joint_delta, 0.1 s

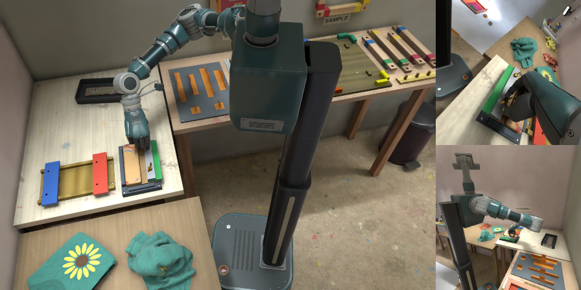R joints 58 44 -85 99 98 -61 -70, 417 -58 71, 2 -4 -100, -41 91 -4, 7, tips 15 31 124, 16 63 126, 6 44 75, -10 40 66, -22 39 59. Torso joints 835. Base. Camera 60 687 1005, 9 -63 -77, -99 -12 -1

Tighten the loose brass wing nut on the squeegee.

R481546497577362613793499t500500500i500500499m500500500r500500500l500501499 B500500500
